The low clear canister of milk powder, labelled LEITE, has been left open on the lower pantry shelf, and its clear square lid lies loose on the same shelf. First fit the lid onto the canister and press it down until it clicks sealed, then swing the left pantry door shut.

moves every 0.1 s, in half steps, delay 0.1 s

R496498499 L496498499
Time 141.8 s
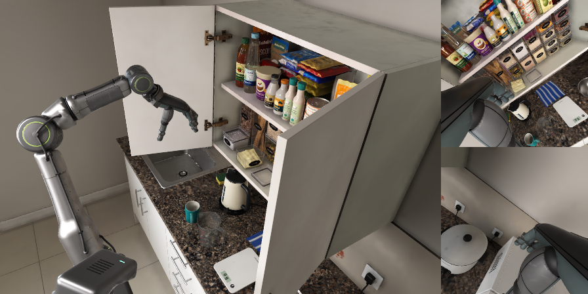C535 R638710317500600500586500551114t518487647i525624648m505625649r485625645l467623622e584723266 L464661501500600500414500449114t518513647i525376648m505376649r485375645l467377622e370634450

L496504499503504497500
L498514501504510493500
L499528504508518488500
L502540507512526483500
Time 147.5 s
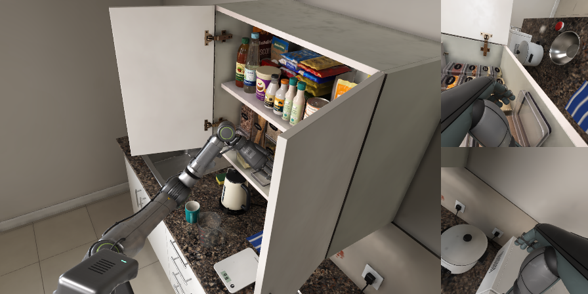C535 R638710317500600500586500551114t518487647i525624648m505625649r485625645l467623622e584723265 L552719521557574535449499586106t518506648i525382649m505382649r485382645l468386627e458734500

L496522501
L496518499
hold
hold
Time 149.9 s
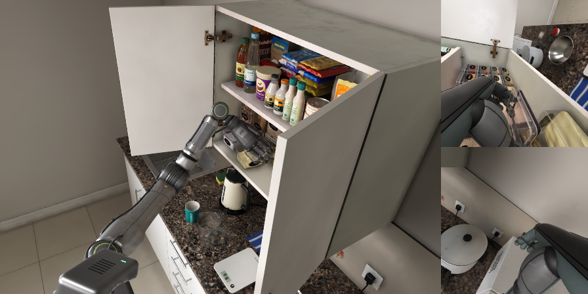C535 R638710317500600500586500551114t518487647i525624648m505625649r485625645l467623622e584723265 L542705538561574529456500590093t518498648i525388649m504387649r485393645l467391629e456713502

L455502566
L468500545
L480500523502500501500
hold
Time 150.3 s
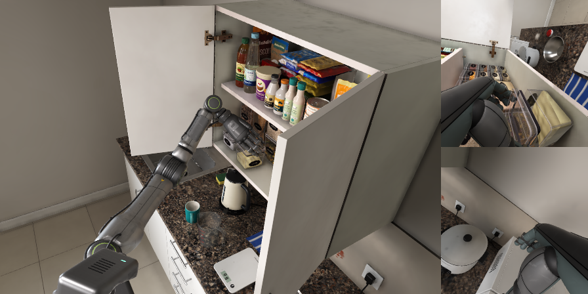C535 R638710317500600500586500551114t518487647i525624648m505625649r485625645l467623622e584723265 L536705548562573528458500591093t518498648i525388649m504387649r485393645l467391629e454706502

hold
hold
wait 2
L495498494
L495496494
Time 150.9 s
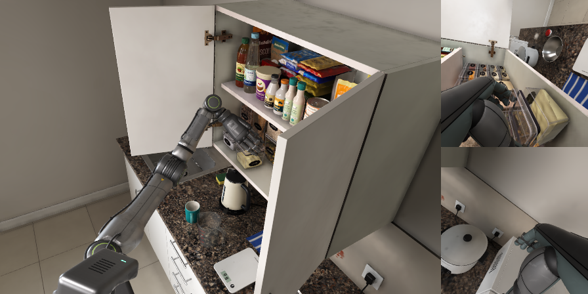C535 R638710317500600500586500551114t518487647i525624648m505625649r485625645l467623622e584723265 L536705549561573529458499591093t518498648i525388649m504387649r485393645l467391629e454706502

hold
hold
hold
L496504493505498510500
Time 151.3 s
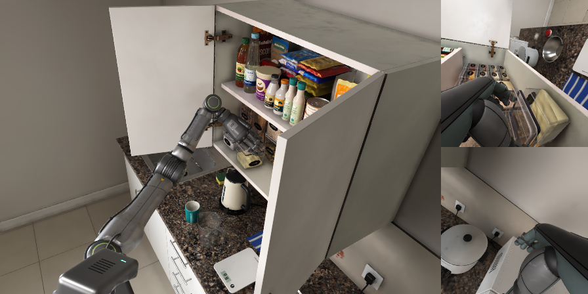C535 R638710317500600500586500551114t518487647i525624648m505625649r485625645l467623622e584723265 L536705548561573529458499591093t518498648i525388649m504387649r485393645l467391629e454706502

L497508489509498519500
L501512490507498519500
L503510490
L506506493
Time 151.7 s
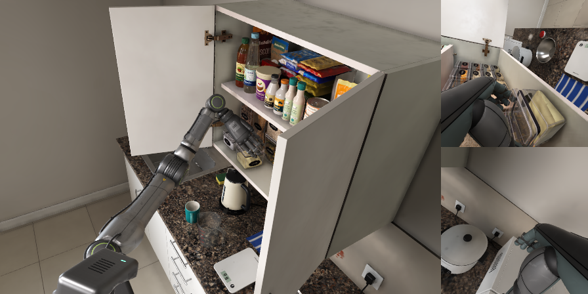C535 R638710317500600500586500551114t518487647i525624648m505625649r485625645l467623622e584723265 L536707548554578532458492590093t518498648i525388649m504387649r485393645l467391629e457705501

L511504493
L507506496498500493500
L501510496496500486500
L494514498494500484500
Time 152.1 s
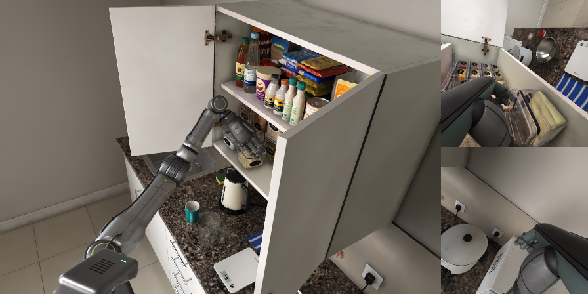C535 R638710317500600500586500551114t518487647i525624648m505625649r485625645l467623622e584723265 L538709547556576532457494590093t518498648i525388649m505387649r485393645l467391629e457707501

L490518499494500484500t500484501i499509501m501506500
L490514499t500495500i500503500m500502500
L492510498t500501500i500499500m500499500
Lr500499500l500499500
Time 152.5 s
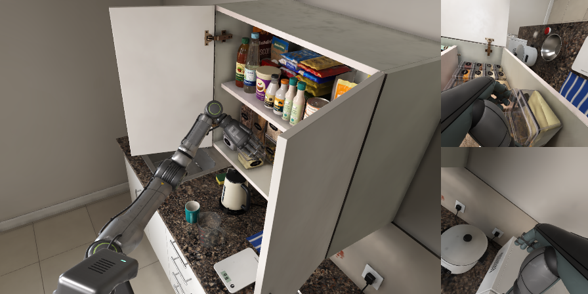C535 R638710317500600500586500551114t518487647i525624648m505625649r485625645l467623622e584723265 L537711547561573530457499590096t518500648i525387649m505386649r485393645l467391629e452714503

L497498495i500499500m500499500r500498500l500498499
L499488498t501500500i500499500m500499500
L497476497t501502500i500497500m500497500r500496500l500496498
L493454494506492502500t500508500i500494500m500494500r500492500l499492497
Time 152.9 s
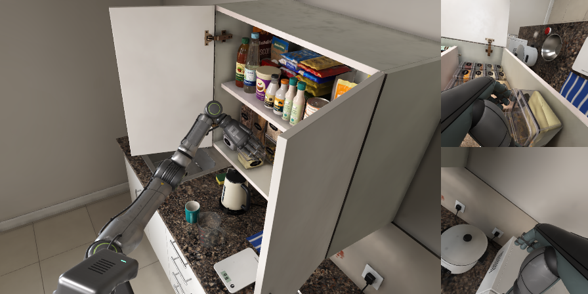C535 R638710317500600500586500551114t518487647i525624648m505625649r485625645l467623622e584723265 L538710547561573530457500590099t518501648i525385649m505384649r485391645l468392629e453712503

L485436493511482503500t500509500i500493500m500492500r500489500l499490496
L472438510517470505500i500497500m500495500r500491500
L459456534520464508500i500499500m500499500r500494500l500493497
L452484550522462509500
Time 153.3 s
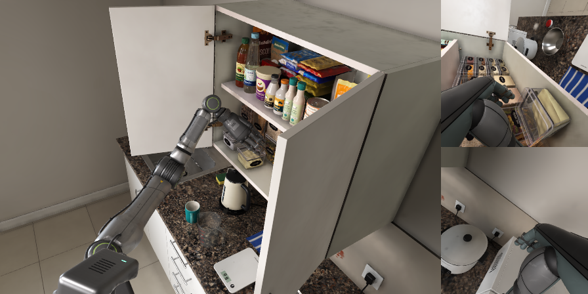C535 R638710317500600500586500551114t518487647i525624648m505625649r485625645l467623622e584723265 L534700550553572545444490582114t518510648i525379649m505377649r485379645l467382625e451710504

L454508555522462509500r500499500
L468530538515474505500
L482538520l499498499
L490540505
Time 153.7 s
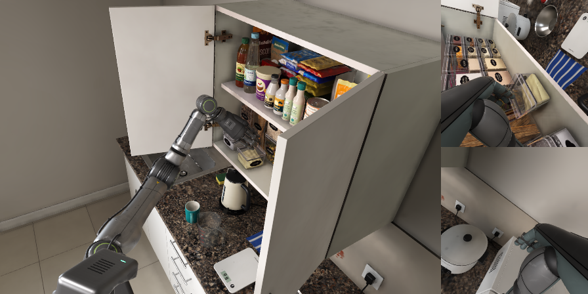C535 R638710317500600500586500551114t518487647i525624648m505625649r485625645l467623622e584723265 L527704558541568560431480570114t518510648i525378649m505378649r485378645l467381624e446715506

L491538502502500501500i500501500
L493544504
R499500502 L496548507i504501501
L499550510i507501501
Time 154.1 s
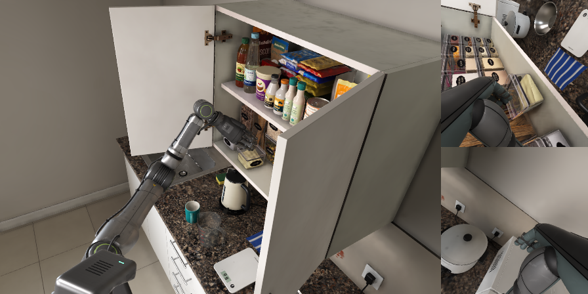C535 R638709316500600500586500551114t518487647i525624648m505625649r485625645l467623622e584723266 L526706558544567560431482570114t518510648i515378648m503378649r485378645l467380624e442720507

L500548513i510501502
L503546511i514501502m502500500
L505540512i516502502m502500500
L507522511i518503502m501500500
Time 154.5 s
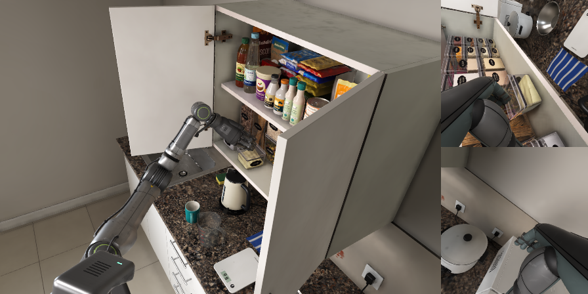C535 R638710316500600500586500551114t518487647i525624648m505625649r485625645l467623622e584724266 L525708558546566559430486570114t518510648i513378648m501378649r485378645l467380624e440721507

L512502510i520503502
L514486510i520502502
L512476510i517501501m502500500
L505470506i514501500
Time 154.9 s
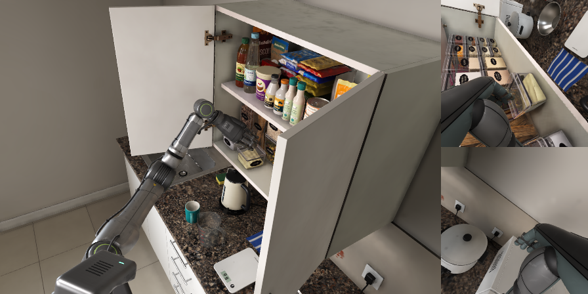C535 R639710316500600500586500551114t518487647i525624648m505625649r485625645l467623622e584724266 L528704559544568559431484570114t518510648i528379650m503378649r485378645l467380624e445716506

R494496500 L498466499
L493470496i507502500
Li498496499
L493490494i492493498m501500500
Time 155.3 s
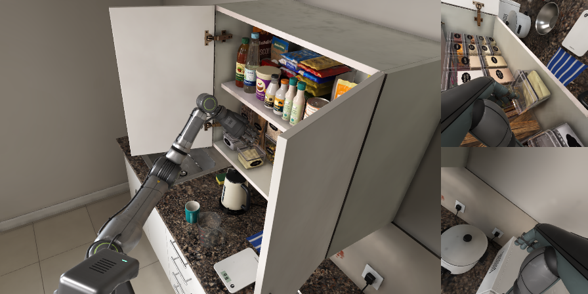C535 R638710317500600500586500551114t518487647i525624648m505625649r485625645l467623622e584723265 L528700560541568561431480570111t518510648i537385651m504378649r485378645l467380624e448711505

R497498497 Li491494498
Li492495498
hold
hold
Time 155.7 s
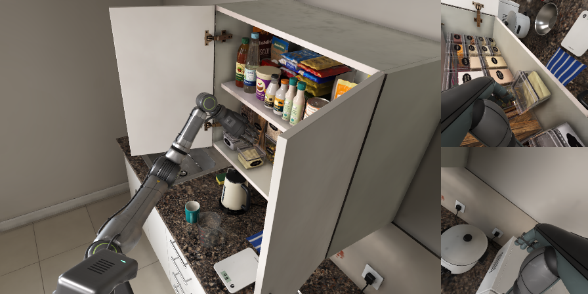C535 R638710317500600500586500551114t518487647i525624648m505625649r485625645l467623622e584723265 L528699559541568561431479570111t518510648i525384651m505378649r485378645l467380624e448711505

L496498499
L496498499
hold
hold
hold
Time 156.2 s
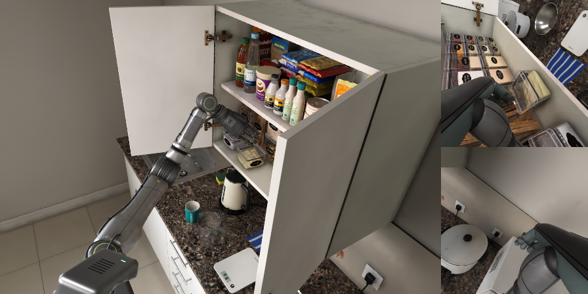C535 R638710317500600500586500551114t518487647i525624648m505625649r485625645l467623622e584723265 L528699560541568561431479570111t518510648i525384651m505378649r485378645l467380624e448711505

L474478496497498497500t500503499i500492498m500497500r500497500l500496498
L449454495494494492500
L419430492491492489500
L403418490489490486500
L395412489488490486500
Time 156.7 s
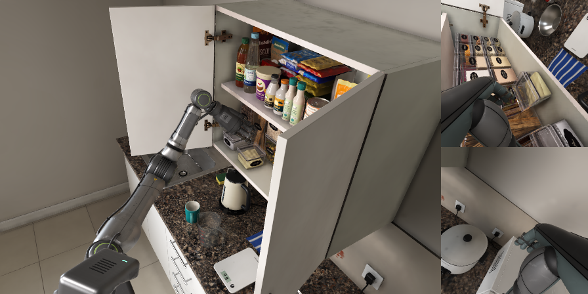C535 R638710317500600500586500551114t518487647i525624648m505625649r485625645l467623622e584723265 L519691559542568560428485568114t518513647i525378649m505376649r485375645l467377622e439707507

L395410489488490486500
L397412490488490486500
L397412490488490486500
L397412488488490486500
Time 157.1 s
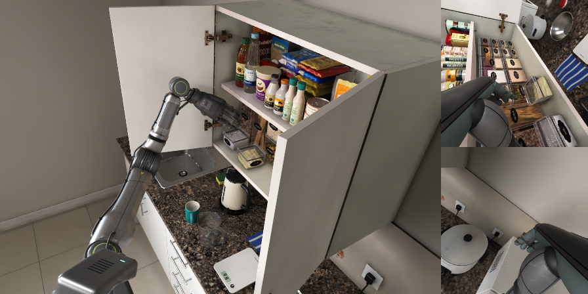C535 R638710317500600500586500551114t518487647i525624648m505625649r485625645l467623622e584723265 L500676558545569557423497564114t518513647i525378649m505375649r485375645l467377622e425699508

L393412487488488486500
L392412484488488484500
L392414484488488484500
L393416482489488482500
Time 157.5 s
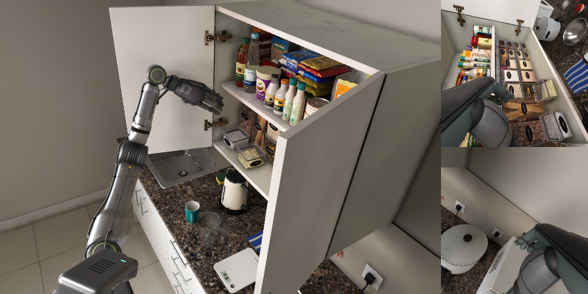C535 R638710317500600500586500551114t518487647i525624648m505625649r485625645l467623622e584723266 L482660556547569555419509558114t518513647i525378649m505375649r485375645l467377622e412691507

L393416482489488482500
L393418480489488482500
L392418478489488482500
L391422474491488483500
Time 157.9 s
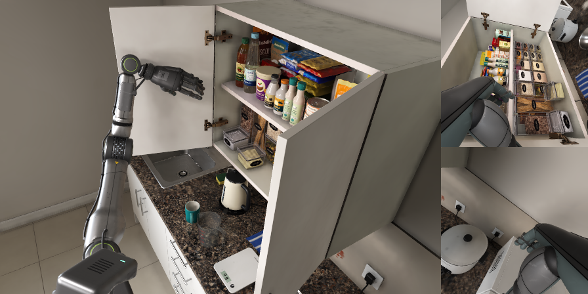C535 R638710317500600500586500551114t518487647i525624648m505625649r485625645l467623622e584723266 L463645553551567554417522551114t518513647i525378649m505375649r485375645l467377622e401683504

L390422471491488481500
L388426470492488479500
L385428472490488478500
L383434471490486478500
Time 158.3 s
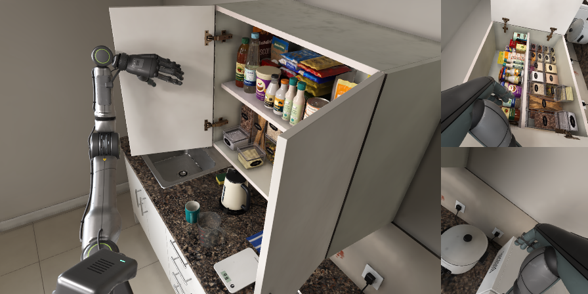C535 R638710317500600500586500551114t518487647i525624648m505625649r485625645l467623622e584723266 L443631549555564553417536543114t518513647i525378649m505375649r485375645l467377622e391677500

L381436473489486476500
L378440474487486473500
L375444477485486473500
L374450483486484471500
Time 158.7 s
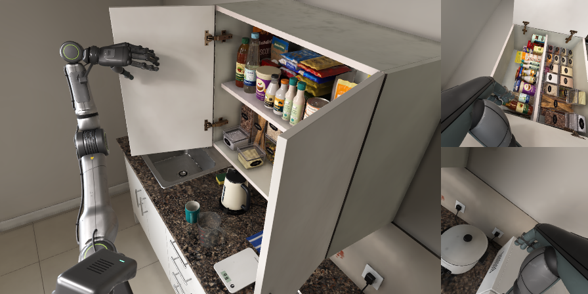C535 R638710317500600500586500551114t518487647i525624648m505625649r485625645l467623622e584723266 L422620545561559553421551533114t518513647i525378649m505375649r485375645l467377622e382672496

L374454489484482468500
L380460502481482465500
L388466512480482463500
L400474526480482463500
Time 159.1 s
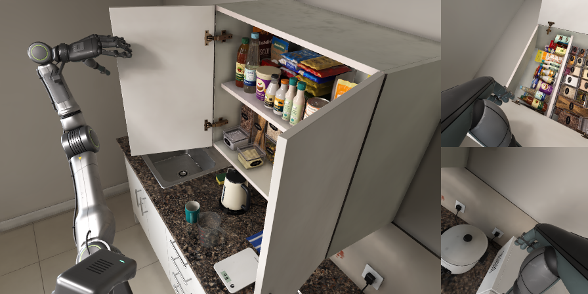C535 R638710317500600500586500551114t518487647i525624648m505625649r485625645l467623622e584723266 L401612544567552553431570518114t518513647i525378649m505375649r485375645l467377622e375668491

L413478539477482464500
L428484552475482465500
L444488561474482467500
L464496571471480470500
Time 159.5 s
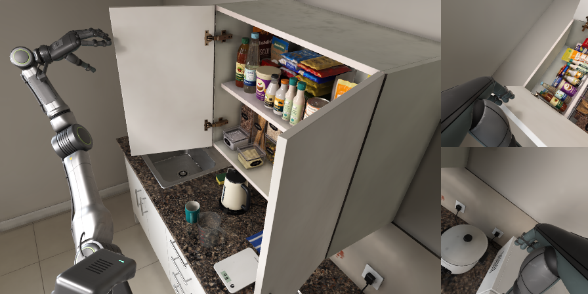C535 R638709317500600500586500551114t518487647i525624648m505625649r485625645l467623622e584723266 L386609552572545553447585500114t518513647i525378649m505375649r485375645l467377622e371666488

L483500578468480474500
L507506581465480477500
L526510579464482481500
L544510563465486483500
